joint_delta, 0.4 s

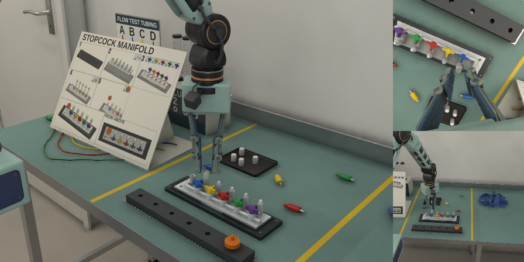R joints 28 34 6 110 -6 37 -55, 455 -180 80, -1 0 -100, -60 80 1, 22. Torso joints 347. Base. Camera -179 -740 520, 67 62 -40, 68 -73 -1

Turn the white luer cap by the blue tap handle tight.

R511511513503487487455478
